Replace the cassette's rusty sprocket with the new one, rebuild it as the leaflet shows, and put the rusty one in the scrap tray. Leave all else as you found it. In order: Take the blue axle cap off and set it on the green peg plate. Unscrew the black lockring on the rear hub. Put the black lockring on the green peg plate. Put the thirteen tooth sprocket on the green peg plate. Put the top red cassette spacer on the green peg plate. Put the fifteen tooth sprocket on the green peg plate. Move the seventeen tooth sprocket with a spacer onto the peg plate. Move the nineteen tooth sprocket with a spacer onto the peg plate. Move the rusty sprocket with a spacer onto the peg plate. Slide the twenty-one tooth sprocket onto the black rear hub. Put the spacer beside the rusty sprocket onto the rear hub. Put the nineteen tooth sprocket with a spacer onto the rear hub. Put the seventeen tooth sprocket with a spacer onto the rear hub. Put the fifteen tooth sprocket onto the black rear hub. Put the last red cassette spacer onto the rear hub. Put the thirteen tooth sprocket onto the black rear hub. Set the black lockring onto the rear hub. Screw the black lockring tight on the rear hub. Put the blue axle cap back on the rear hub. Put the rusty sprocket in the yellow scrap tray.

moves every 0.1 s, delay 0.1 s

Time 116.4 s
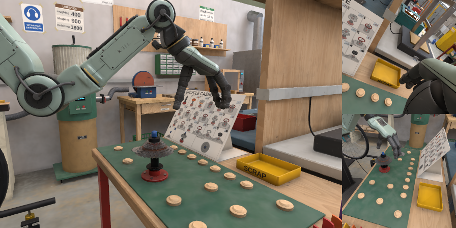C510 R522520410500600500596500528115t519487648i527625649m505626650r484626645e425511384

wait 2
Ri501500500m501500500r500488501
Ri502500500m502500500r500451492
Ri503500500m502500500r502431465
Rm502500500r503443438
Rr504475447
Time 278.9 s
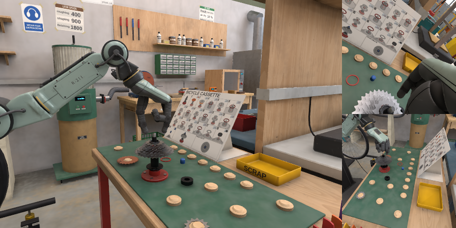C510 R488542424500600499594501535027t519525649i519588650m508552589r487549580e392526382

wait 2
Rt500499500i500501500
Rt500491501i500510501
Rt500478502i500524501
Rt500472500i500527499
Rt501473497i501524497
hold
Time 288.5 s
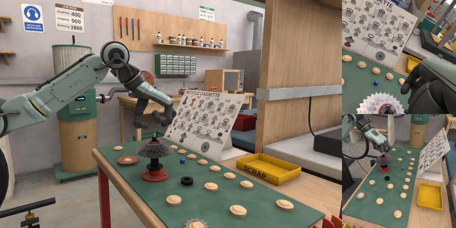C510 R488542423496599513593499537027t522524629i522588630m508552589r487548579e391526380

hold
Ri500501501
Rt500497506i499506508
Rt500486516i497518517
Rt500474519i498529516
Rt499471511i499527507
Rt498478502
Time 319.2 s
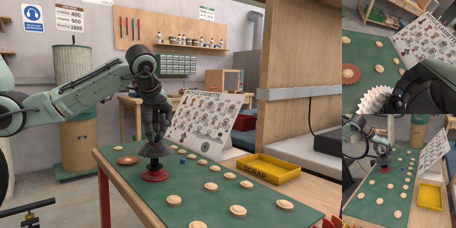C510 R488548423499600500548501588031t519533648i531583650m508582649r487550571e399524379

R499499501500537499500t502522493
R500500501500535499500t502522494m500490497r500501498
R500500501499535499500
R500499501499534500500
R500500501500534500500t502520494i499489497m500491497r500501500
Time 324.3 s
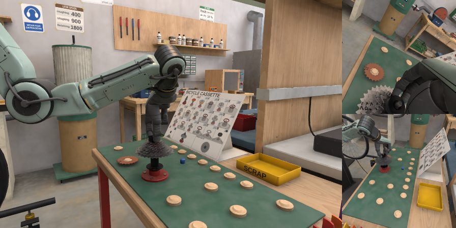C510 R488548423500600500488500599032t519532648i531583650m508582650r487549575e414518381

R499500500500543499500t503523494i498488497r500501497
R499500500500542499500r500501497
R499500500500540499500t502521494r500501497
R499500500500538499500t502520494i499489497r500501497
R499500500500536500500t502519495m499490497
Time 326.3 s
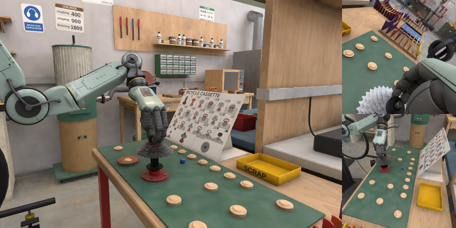C510 R487548424501600500551500414033t518530648i531582650m508582650r486551568e403519399

R500500500500497501500
R500500500500492501500t500499500i500501500m500501500
R500500500500487500500i500501500m500501500
R500500500500479500500t500496500i500505500m500504500
R499500499500468500500t501494500i500506500m500507500r500498505
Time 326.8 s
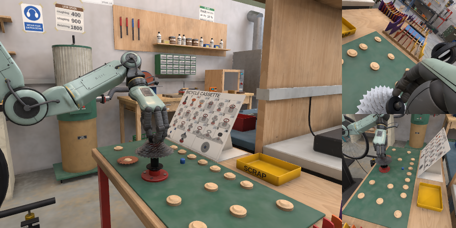C510 R488548424500600500564500423037t518528649i531584650m508584650r486551568e399522396

R499500499500461500500t501495500r500497508
R499500499500459499500m500503500r500497508
R500500499501461499500r500499506
R500500499501463500500r500500504
R500500499501464500500
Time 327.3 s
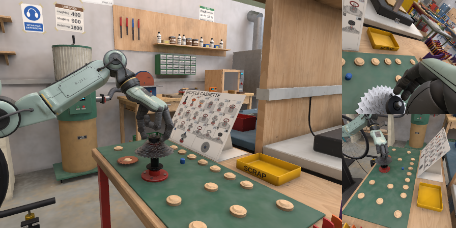C510 R487548424499600500599500485048t519523649i531590650m508590650r487548578e389526385

R500500499501465499500
R500500499501465500500r500500501
R500500500501466500500
R501500500501466500500
R501501500500466500500
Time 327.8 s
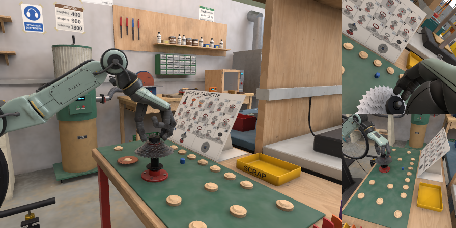C510 R487548424500600500586500550049t519522649i531590650m508590650r487548580e390526380

R501500499500464500500
R501500499501462501500
R501500500501460501500
R501500500500458501500
R501500500500458501500
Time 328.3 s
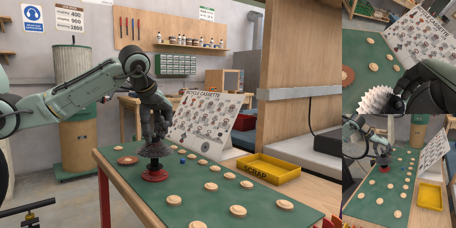C510 R488548423501600500538500592049t519522649i531590650m508590650r487548580e402523379

R501499500500458501500
R500499500500464501500
R500499501500474501500t500501500i500499500m500499500
R500499501500485501500t500504500i500495500m500495500
R500499500500494501500t500507500i500494500m500494500
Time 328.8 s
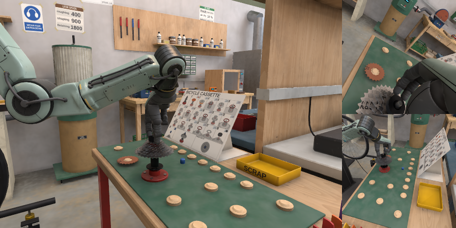C510 R488548424501600500467500594047t519523649i531589650m508590650r487548580e422513382

Rt500505500i500494500m500494500
Rt500504500i500494500m500494500
R500500500499500500500t500504500i500499500
Rt500504500m500499499
R500500499500500500500t501504499i499495499m500497498
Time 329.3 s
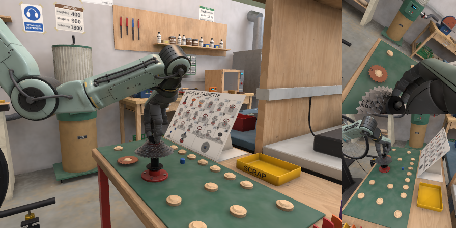C510 R488548424500600500464500593034t519529649i531583651m508582651r487548580e422513383

R500500499501505500500t501510497i499491498m500493497r500501497
R500500499500512500500t501516496i499488497m500490497r500500496
R500500499500523500500
R500500499500535500500t502516496m500490497r500500497
R499500499500542500500m500491497r500500497
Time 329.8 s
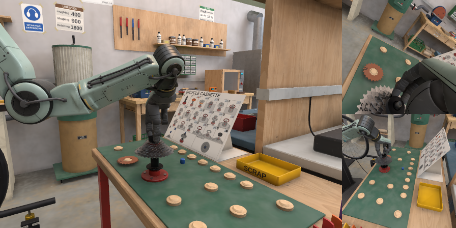C510 R488548424499600500490500600031t519531648i532581650m508581650r487548576e414518380

R499500499500544499500r500500497
R499500499500542499500t502515497r500501497
R499500500500540499500i498491498m500492498r500501497
R499500500500538500500t502514497r500501497
R499500500500536500500t503514497r500501497
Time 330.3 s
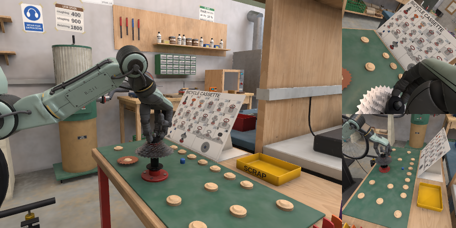C510 R488548424499600500565500576031t519531648i532581650m508581650r486549571e394525380

R499500500499536499500t503512497i498492498m499493498
R499500500499535499500t502511497r500501498
R499500500500535499500m500494498r500502499
R499500500500535500500
R499500501499535500500t501513497
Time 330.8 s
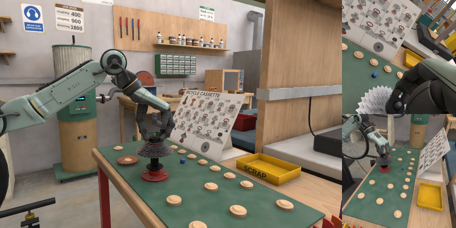C510 R488548424500600501598500518031t520531648i531582650m508580650r486552567e387527382

R499500501499535500500t502514497i499491498m500493498
R499500501499536500500
R500500501499538500500
R500500501500541501500
R500500501500543501500
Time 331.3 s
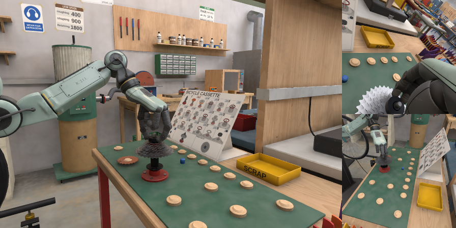C510 R487548424500600501586500449031t520531648i532581650m508580650r486552568e395524392

R500500502499536501500
R500499502499525501500t502513497i498493498m500495498
R500499501500515501500t501506499i499497499m500497499
Rt501500500i501500500m500499500
R500500501500500500500t501499500i501500500m500500499
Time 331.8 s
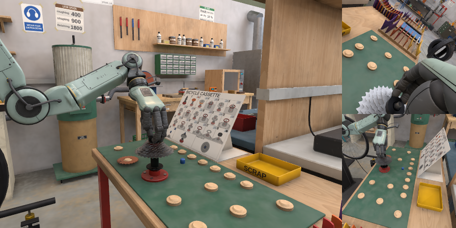C510 R487548424500600500551500414032t519530648i531582650m508581650r486552568e403519399

R500500501500496500500t501499500i500501500m500501500
R500500500500491501500
R500500500500486500500t500498500i499501500m500501500
R500500500500477500500t500495500i500506500m500505500r500499501
R499500500500465500500t500493500i500507500m500509499r500498505
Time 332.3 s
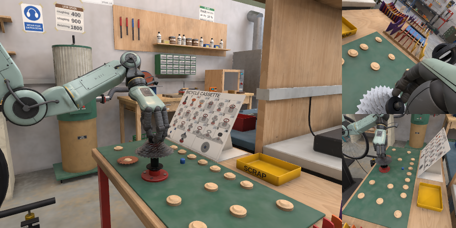C510 R487548424500600500565500424037t520528648i531584650m508583650r486552568e398522396

R499500499500460500500t500495500i499505500r500497508
R499500498500460499500t500498500m500503500r500497508
R500500499501462499500r500499506
R500500499501463500500m500499500r500500504
R501500499501464500500m500499500
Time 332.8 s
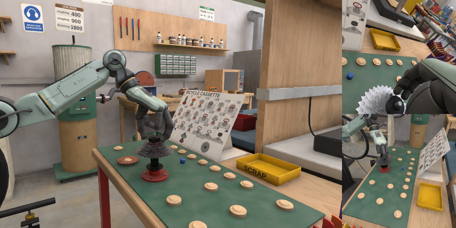C510 R487548424500600500599500488049t519522648i531590650m508591650r487548578e388527384

R501500499501465500500
R500501499501466500500
R500501499501466500500
R500500500501466500500
R501500500500466500500
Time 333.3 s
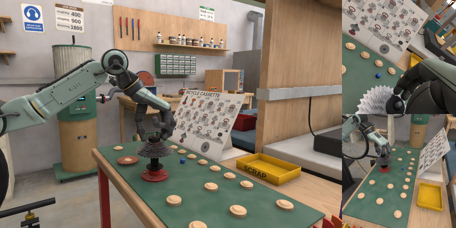C510 R487548423500600500585500553049t519522648i531590650m508590650r487549579e391526380

R501500499500464500500
R501500499501462501500
R501500500501460501500
R501500500500458501500
R501500500500458501500
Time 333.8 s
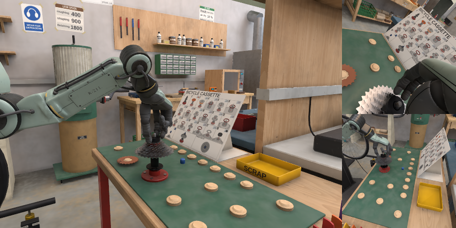C510 R488548423501600500527500596049t519522648i531590650m508590650r487549579e407521380

R501499500500458501500
R500499500500466501500
R500499500500477501500t500501500i500498500m500499500
R500499500499487501500t500504500i500495500m500496500
R500500500499495501500t500507500i500494500m500492500
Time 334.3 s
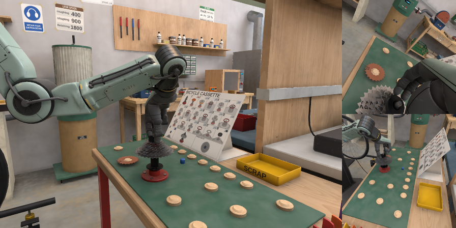C510 R488548424501600501466500594047t520523648i530589650m508589650r487549579e422513382

Rt500509500i500494500m500495500
Rt500503500i500494500m500495500
Rt500503500i500500499m501500500
Rt500507499i500495499m500496499r500500499
Rt502518496i499490498m499491497r500500497
R500500499500506500500t503526492i498485496m499486495r500500496
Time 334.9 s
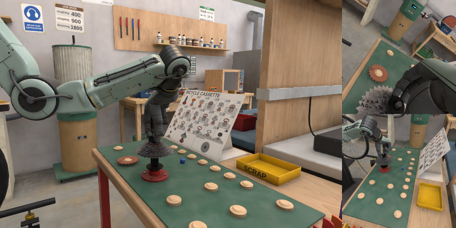C510 R488548424500600500464500593033t520531649i531583650m508583650r487549579e422513383

R499499499500514500500t502523492i498486496m500488495
R499499499500526500500t502520495i498486497m500489497r500500497
R499499500500537500500t503521494m500488496r500500497
R499499499500542500500r500500497
R499500499500543499500t503520495i499488497m499490497r500501497
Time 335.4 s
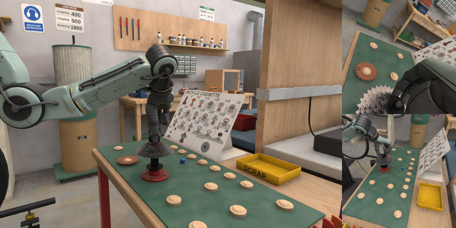C510 R488548424499600500510500599031t519531648i531582650m508581650r487549573e409521380

R499500500500542499500t503517496i499489497m499491497r500501497
R499500500500540499500t502516496r500501497
R499500500500538499500i498490498m500492498r500501497
R499499500500536499500t502515497m500493498r500501498
R499499500499535500500i499491498r500502499
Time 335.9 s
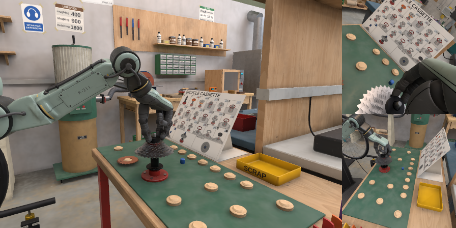C510 R488548423500600501577500564032t519531648i531582650m508581650r486550568e391526380

R499500500499535500500t502514497
R499500501500535499500t502513497i499491498m500493498
R499500501500535499500i499492498m500494498
R499500501499535500500t503512497
R499500501499535500500
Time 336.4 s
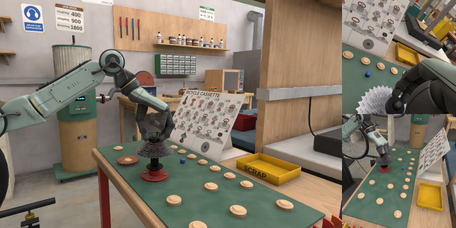C510 R487548423500600501600500502032t519531649i531582650m508581650r486552568e388527384

R500500501499536500500
R500500502500539501500t502513497i498492498
R500500502500541501500t502515497i498492498
R500500502499542501500t503516497i498491498m500493498
R500499502499534501500t503516496
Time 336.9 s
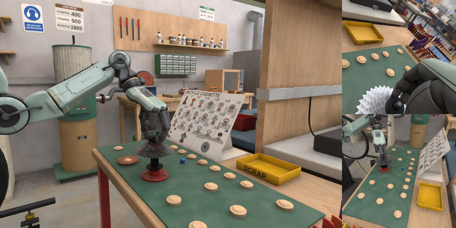C510 R487548424500600501575501434032t519530648i531582650m508581650r486552568e398522395

R500499502499524500500t502514497i499492498m500494498
R501499501499513500500t501505499i500497499m500497499
R501499501500504501500t500499500i501500500m500500499
R500500501500499501500i500501500m500501500
R500500501500495501500t501499500
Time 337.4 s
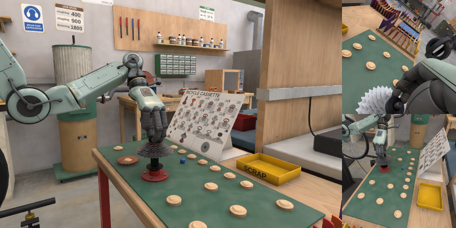C510 R487548424500600500551500414034t519529649i531583650m508582650r486552568e403519399

R500500501500490500500t501499500i499501500m500501500
R500500500500485500500t501497500i500502500m500502500
R500500500500475500500t500494500i500506500m500506500r500499502
R500500499500464500500i500506500m500507500r500498506
R499500498500460500500i500504500m500505500r500499506
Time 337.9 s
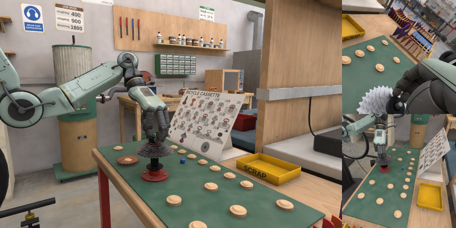C510 R488548424499600500576500436044t519525649i531588650m508587650r487551569e395523393

R499500498501460500500i500501500m500501500r500499507
R500500499501461499500r500499506
R500500500501463499500r500498505
R500500500501464500500
R500500499501465500500
